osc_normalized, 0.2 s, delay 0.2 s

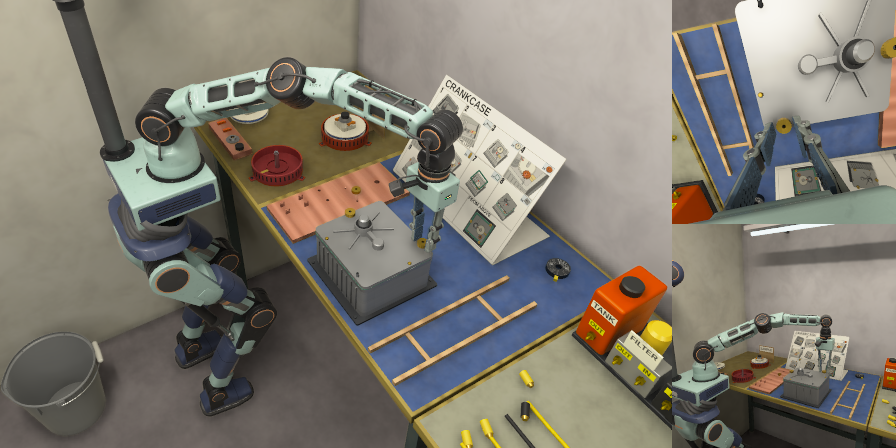R 396 -565 137, 0 0 -100, -7 100 0, 33. Base. Camera -250 -1235 1061, 38 61 -70, 85 -53 0

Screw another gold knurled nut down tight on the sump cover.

[-0.001, -0.002, -0.001, 0.004, 0.006, 0.663, 0.53, 0.000, 0.000, 0.000]
